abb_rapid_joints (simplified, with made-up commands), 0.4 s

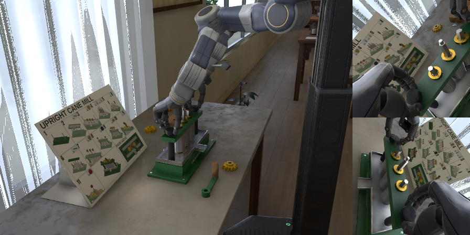R joints 40 64 -115 116 25 -57 56, 370 -19 171, 0 0 -100, 77 64 0, 25, tips 14 27 124, 24 67 125, 6 66 125, -10 40 63, -21 40 57. L joints -38 81 121 109 -35 -83 -123, 429 209 172, 0 1 -100, -82 58 0, 25, tips 16 -27 124, 23 -66 125, 6 -66 125, -10 -40 64, -21 -39 57. Torso joints 679. Base. Camera 242 1200 622, 15 -91 -37, -99 -15 -3
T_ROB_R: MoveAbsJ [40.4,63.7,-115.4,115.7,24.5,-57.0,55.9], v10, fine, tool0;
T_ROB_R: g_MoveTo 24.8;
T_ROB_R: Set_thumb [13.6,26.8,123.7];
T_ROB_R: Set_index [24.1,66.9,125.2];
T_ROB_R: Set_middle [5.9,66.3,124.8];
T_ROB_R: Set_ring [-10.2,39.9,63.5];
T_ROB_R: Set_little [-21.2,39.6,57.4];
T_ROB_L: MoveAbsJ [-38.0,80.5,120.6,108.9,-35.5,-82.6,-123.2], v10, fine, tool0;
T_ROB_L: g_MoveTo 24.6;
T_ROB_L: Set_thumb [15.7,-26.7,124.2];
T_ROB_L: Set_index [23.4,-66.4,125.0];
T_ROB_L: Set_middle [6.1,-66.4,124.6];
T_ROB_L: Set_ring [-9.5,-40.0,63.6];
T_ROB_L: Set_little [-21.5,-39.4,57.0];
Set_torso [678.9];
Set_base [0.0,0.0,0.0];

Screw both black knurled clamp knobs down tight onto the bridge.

T_ROB_R: MoveAbsJ [28.2,44.8,-104.7,113.4,6.1,-95.0,85.6], v200, fine, tool0;
T_ROB_R: g_MoveTo 9.6;
T_ROB_R: Set_thumb [15.1,37.1,120.8];
T_ROB_R: Set_index [22.9,61.4,123.8];
T_ROB_R: Set_middle [5.6,60.3,123.1];
T_ROB_R: Set_ring [-10.2,39.8,61.9];
T_ROB_R: Set_little [-20.5,39.6,55.8];
T_ROB_L: MoveAbsJ [-29.9,72.3,106.1,90.4,-50.9,-105.6,-146.1], v200, fine, tool0;
T_ROB_L: g_MoveTo 9.6;
T_ROB_L: Set_thumb [16.5,-37.4,121.7];
T_ROB_L: Set_index [22.9,-61.9,124.0];
T_ROB_L: Set_middle [6.3,-61.8,123.5];
T_ROB_L: Set_ring [-9.5,-39.9,62.1];
T_ROB_L: Set_little [-20.5,-39.9,55.4];
Set_base [-0.1,0.0,0.0];
